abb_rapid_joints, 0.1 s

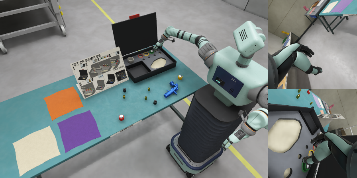R joints -49 47 61 76 121 -79 -54, 31 -738 118, 1 -22 -98, 100 7 -1, 54, tips 13 6 104, 18 73 105, 3 73 105. L joints 45 96 -23 144 103 -92 94, 357 271 304, 0 0 -100, -100 0 0, 50, tips 13 -8 105, 18 -71 105, 4 -71 105. Torso joints 320. Base. Camera 969 376 1180, -34 -57 -75, -85 52 0
T_ROB_R: MoveAbsJ [-49.4,46.6,60.9,76.1,121.5,-79.1,-54.1], vmax, fine, tool0;
T_ROB_R: g_MoveTo 53.8;
T_ROB_R: Set_thumb [12.7,6.4,104.5];
T_ROB_R: Set_index [18.1,72.5,105.2];
T_ROB_R: Set_middle [3.1,73.0,105.4];
T_ROB_L: MoveAbsJ [44.8,96.1,-22.8,143.8,102.6,-92.0,94.4], vmax, fine, tool0;
T_ROB_L: g_MoveTo 49.9;
T_ROB_L: Set_thumb [12.8,-8.3,104.8];
T_ROB_L: Set_index [17.6,-70.6,105.4];
T_ROB_L: Set_middle [3.6,-71.0,105.2];
Set_torso [319.7];
Set_base [0.0,0.0,0.0];

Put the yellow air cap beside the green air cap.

T_ROB_R: MoveAbsJ [-52.3,41.4,62.2,85.6,123.0,-82.2,-53.2], vmax, fine, tool0;
T_ROB_R: g_MoveTo 55.1;
T_ROB_R: Set_thumb [12.7,5.8,104.5];
T_ROB_R: Set_index [18.1,72.9,105.2];
T_ROB_R: Set_middle [3.1,72.6,105.5];
T_ROB_L: MoveAbsJ [44.8,96.2,-22.8,143.8,102.7,-91.9,94.4], vmax, fine, tool0;
T_ROB_L: g_MoveTo 50.0;
T_ROB_L: Set_thumb [13.0,-8.1,104.8];
T_ROB_L: Set_index [17.6,-70.2,105.3];
T_ROB_L: Set_middle [3.6,-70.8,105.2];
